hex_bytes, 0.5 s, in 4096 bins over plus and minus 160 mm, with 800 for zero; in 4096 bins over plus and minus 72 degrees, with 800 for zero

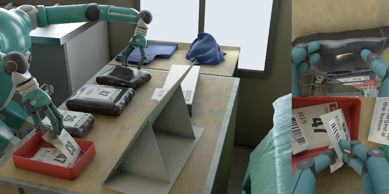R -295 594 948, 38 92 -14, 87 -40 -29, 0, tips 0 -5 144, 12 6 145, -12 1 145. L -83 650 1631, -29 86 -43, 77 -6 -64, 71, tips 0 44 146, 12 -43 147, -12 -44 146. Base. Camera 713, -1 45 89, 100 3 0

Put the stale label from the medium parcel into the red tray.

80256D9669D27F87FDC4B8006BB81C80091A81E80095380F80080080080080080090E8007F27F2800800800800800800800800800
